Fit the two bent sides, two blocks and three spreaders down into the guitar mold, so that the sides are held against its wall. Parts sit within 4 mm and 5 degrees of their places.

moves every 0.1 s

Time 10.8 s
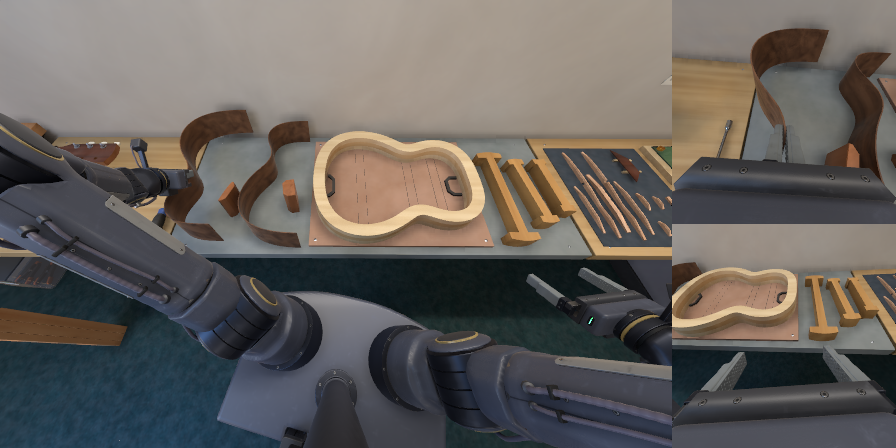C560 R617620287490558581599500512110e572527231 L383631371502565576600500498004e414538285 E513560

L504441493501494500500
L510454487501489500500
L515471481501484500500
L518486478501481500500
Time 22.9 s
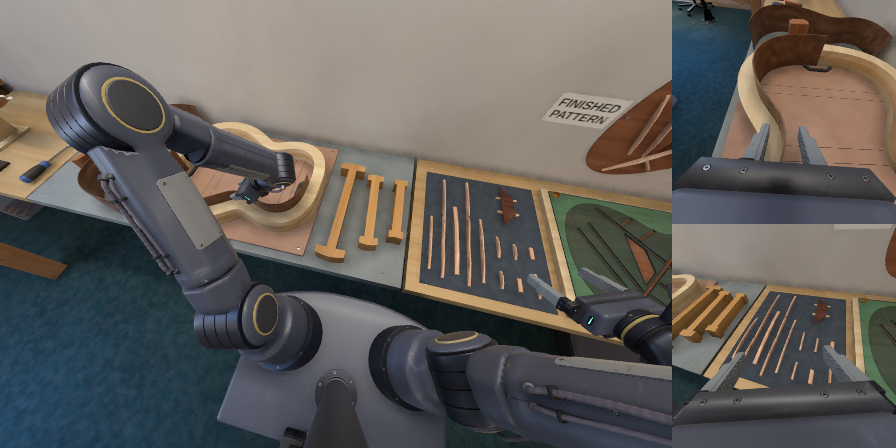C560 R617620287490558581599500512110e572527231 L420639358426564522527498596040e431542309 E513560

L509472506500511500500
L515478510500516500500
L518487511500519500500
L518494511500520500500
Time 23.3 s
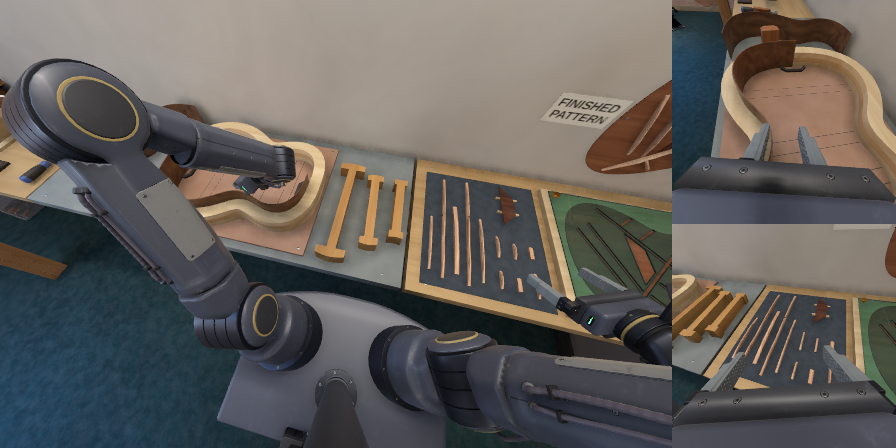C560 R617620287490558581599500512110e572527231 L427632363433564538548499588040e430537301 E513560

L518497511500520500500
L519498511500520500500
L519499511500520500500
L519500511500519500500
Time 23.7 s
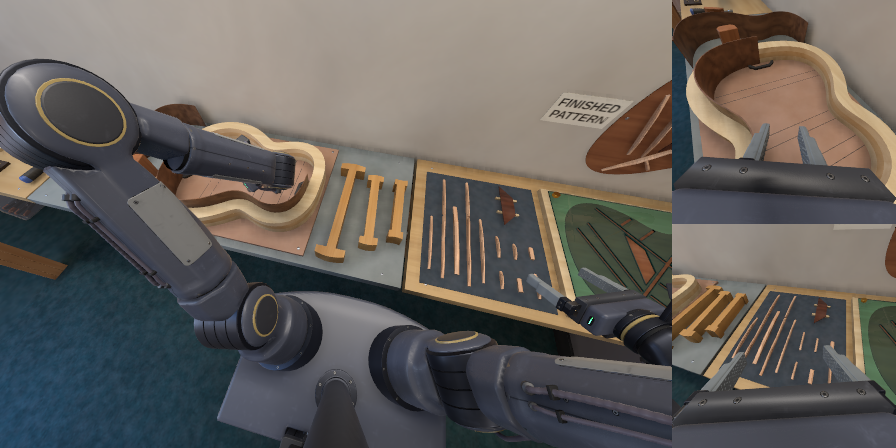C560 R617620287490558581599500512110e572527231 L434631368446564555571499571040e430536298 E513560

L519500510500519500500
L519499510500520500500
L519499510500520500500
L520500510500520500500
